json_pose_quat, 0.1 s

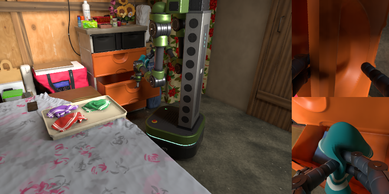R 443 -264 707, 71 19 -68, -4 -95 -31, 2, tips 0 -9 143, 12 8 148, -12 11 146. L 461 -38 505, 58 -34 -74, -64 37 -67, 68, tips 0 43 146, 12 -42 147, -12 -42 146. Base. Camera -500 1521 1192, 43 -80 -41, -88 -47 0
{"right": {"position": [0.443, -0.264, 0.707], "rotation": [0.138, -0.912, 0.078, -0.378], "gripper": 0.002, "thumb": [0.000, -0.009, 0.143], "index": [0.012, 0.008, 0.148], "middle": [-0.012, 0.011, 0.146]}, "left": {"position": [0.461, -0.038, 0.505], "rotation": [0.180, -0.466, 0.809, -0.311], "gripper": 0.068, "thumb": [0.000, 0.043, 0.146], "index": [0.012, -0.042, 0.147], "middle": [-0.012, -0.042, 0.146]}, "base": [0.000, 0.000, 0.000]}

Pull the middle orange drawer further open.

{"right": {"rotation": [0.139, -0.912, 0.079, -0.378], "gripper": 0.000, "thumb": [0.000, 0.014, 0.129], "index": [0.012, -0.016, 0.135], "middle": [-0.012, -0.009, 0.136]}, "left": {"position": [0.453, -0.034, 0.505], "rotation": [0.181, -0.466, 0.808, -0.312], "gripper": 0.065, "index": [0.012, -0.039, 0.146], "middle": [-0.012, -0.040, 0.146]}}
